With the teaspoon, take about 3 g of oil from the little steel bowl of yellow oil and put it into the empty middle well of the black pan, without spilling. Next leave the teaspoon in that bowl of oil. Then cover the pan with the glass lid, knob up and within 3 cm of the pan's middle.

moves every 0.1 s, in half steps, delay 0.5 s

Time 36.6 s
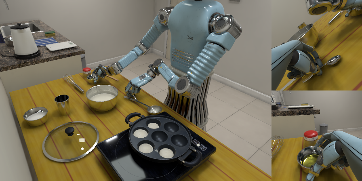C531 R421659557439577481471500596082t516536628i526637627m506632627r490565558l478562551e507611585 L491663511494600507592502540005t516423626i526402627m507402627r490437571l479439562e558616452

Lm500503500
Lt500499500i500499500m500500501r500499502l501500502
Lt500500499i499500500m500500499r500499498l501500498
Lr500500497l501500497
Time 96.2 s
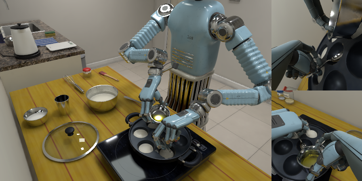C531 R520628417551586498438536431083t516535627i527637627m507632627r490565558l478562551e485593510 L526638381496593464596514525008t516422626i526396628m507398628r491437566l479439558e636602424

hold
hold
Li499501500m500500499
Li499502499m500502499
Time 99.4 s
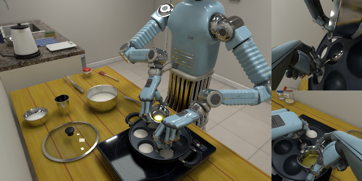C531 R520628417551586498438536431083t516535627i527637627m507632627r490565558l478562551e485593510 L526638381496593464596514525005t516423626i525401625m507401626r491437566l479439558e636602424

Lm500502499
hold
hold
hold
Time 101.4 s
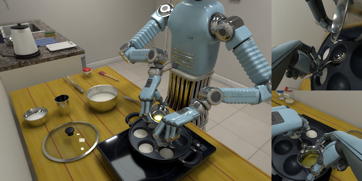C531 R520628417551586498438536431083t516535627i527637627m507632627r490565558l478562551e485593510 L526636381496593464596514525004t516423626i525402624m507402625r491437566l479439558e636601423

hold
hold
hold
hold
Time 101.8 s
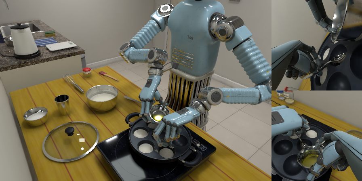C531 R520628417551586498438536431083t516535627i527637627m507632627r490565558l478562551e485593510 L526636381496593464596514525004t516423626i525402624m507402625r491437566l479439558e636601423

hold
hold
hold
hold
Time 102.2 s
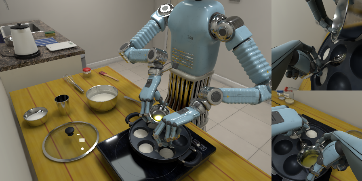C531 R520628417551586498438536431083t516535627i527637627m507632627r490565558l478562551e485593510 L526636381496593464596514525004t516423626i525402624m507402625r491437566l479439558e636601423

L500500500501500499500
L500502500504500499500
L500504500507498496500
L501504499509496495500
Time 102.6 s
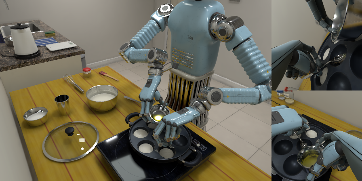C531 R520628417551586498438536431083t516535627i527637627m507632627r490565558l478562551e485593510 L526636381496593464596514525004t516423626i525402624m507402625r491437566l479439558e636601423

L500504497510496493500
L499504499509498495500
L500502500507498496500
L500502500506498497500
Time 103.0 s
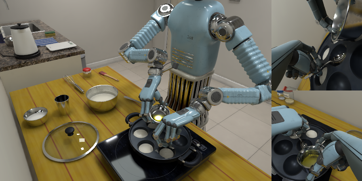C531 R520628417551586498438536431083t516535627i527637627m507632627r490565558l478562551e485593510 L526637381498594467596511526004t516423626i525402624m507402625r491437566l479439558e636600422

hold
hold
hold
hold
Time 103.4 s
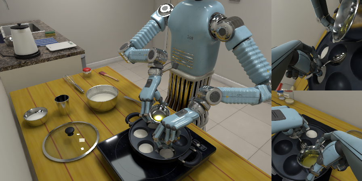C531 R520628417551586498438536431083t516535627i527637627m507632627r490565558l478562551e485593510 L526637381502596473595506529004t516423626i525402624m507402625r491437566l479439558e634599419

hold
Lt500501500i500498500m500499500r499500501
Lt499500500m500499499
Lt500499500
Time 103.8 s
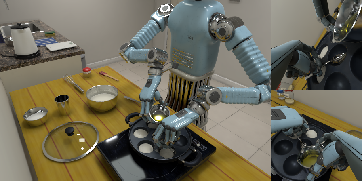C531 R520628417551586498438536431083t516535627i527637627m507632627r490565558l478562551e485593510 L526638381503597475595505530004t516423626i525402624m507402625r491437566l479439558e634599419

Lt500499500i500498500m500499500r499500502
Lm500498501
hold
Li500498500m500498500r499500502
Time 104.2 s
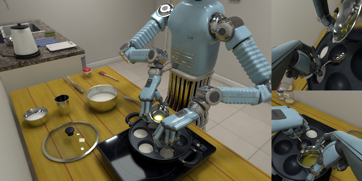C531 R520628417551586498438536431083t516535627i527637627m507632627r490565558l478562551e485593510 L526638381503597475595505530006t516424626i525401624m507401625r490437567l479439558e634599419

Li500497501
Li500498501m500498501
Li500500501m500498501r499500502
Lm500498501
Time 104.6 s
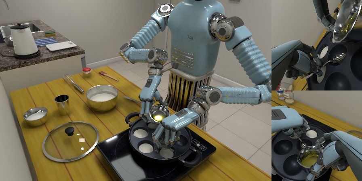C531 R520628417551586498438536431083t516535627i527637627m507632627r490565558l478562551e485593510 L526638381503597475595505530007t516423626i525399624m507399625r490437568l479439558e634599419

Lm500498501
Lr499500502
hold
Li500499502r499499504
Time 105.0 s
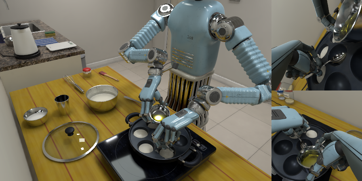C531 R520628417551586498438536431083t516535627i527637627m507632627r490565558l478562551e485593510 L526638381503597475595505530009t516423626i525397625m507397626r489438570l479439558e634599419

L501500501497500500500r499499504
L501500501496500501500i500499501r500499504
L500500503494502503500r500499504
L500500503491502505500r500498504
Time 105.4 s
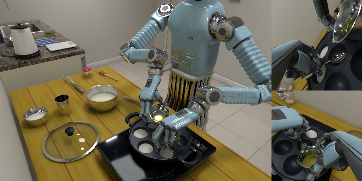C531 R520628417551586498438536431083t516535627i527637627m507632627r490565558l478562551e485593510 L526638381503597475595505530010t516423626i525397625m507396627r489439572l479439558e634599419

L501502504490502507500r500498504
L501502504488502508500r500498504
L500502503488504508500r500498504
L500502503487504507500r500498504
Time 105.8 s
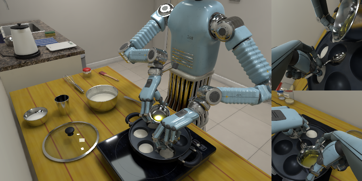C531 R520628417551586498438536431083t516535627i527637627m507632627r490565558l478562551e485593510 L526638381502596472596507529010t516423626i525396627m507396627r488438577l479439558e634600420

L501502504487502507500r500498504
L501502504488502508500r500498504
L501502504490504507500r500497504
L501502501490502507500r500497504
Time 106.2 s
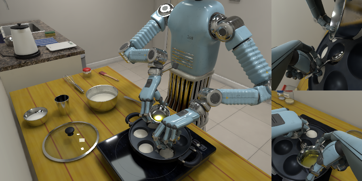C531 R520628417551586498438536431083t516535627i527637627m507632627r490565558l478562551e485593510 L526638381495593463596515525010t516423626i525396627m507396627r489436583l479439558e636602425

L501502501493502504500r500497504
L501500501496502501500r500497504
Lr500497504
Lr500497504
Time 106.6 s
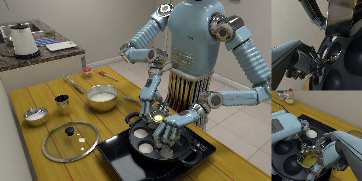C531 R520628417551586498438536431083t516535627i527637627m507632627r490565558l478562551e485593510 L526638381490589455595522522010t516423626i525396627m507396627r489433588l480439558e638605429

Lr500497504
Lr500496504
Lr500496504
Lr500496504
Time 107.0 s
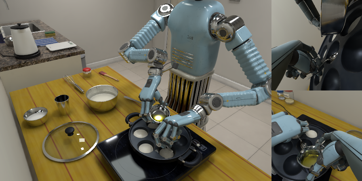C531 R520628417551586498438536431083t516535627i527637627m507632627r490565558l478562551e485593510 L526639381488587453595524520010t516423626i525396627m507396627r489429593l480439558e639606431

Lr500497504
Lr500499501
L499500501r500499501
Lr500499501
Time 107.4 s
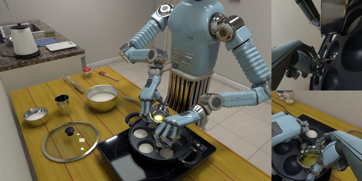C531 R520628417551586498438536431083t516535627i527637627m507632627r490565558l478562551e485593510 L526639381488587453595524520010t516423626i525396627m507396627r489425598l480439558e639606431

hold
L500498500
Lr500500501
hold
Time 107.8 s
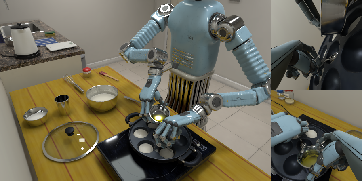C531 R520628417551586498438536431083t516535627i527637627m507632627r490565558l478562551e485593510 L525639381488587453595524520010t516423626i525396627m507396627r489423601l480439558e639606431

L499500501
Lr500500501
hold
Li500502499m500502499
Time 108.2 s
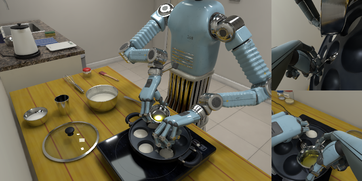C531 R520628417551586498438536431083t516535627i527637627m507632627r490565558l478562551e485593510 L525638381488587453595524520010t516423626i525396627m507396627r489422602l480439558e639606431

Lr500499501
Li500502499m500502499
Li500502499m500502499
Li500502499m500502499r500500501
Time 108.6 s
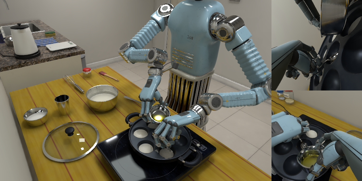C531 R520628417551586498438536431083t516535627i527637627m507632627r490565558l478562551e485593510 L525639381488587453595524520010t516423626i525396627m507396627r489422603l480439558e638606431

Li500502499m500502499
Li500502499m500502499
Li500502499m500502499r500500501
Li500502499m500502499
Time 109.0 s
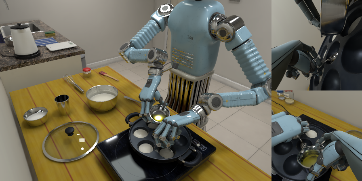C531 R520628417551586498438536431083t516535627i527637627m507632627r490565558l478562551e485593510 L525639381488587453595524520008t516423626i525399625m507398625r489421604l480439558e638606431

Li499502499m500502499
Li499502499r500500501
Li499502499m500502499
Li500502499
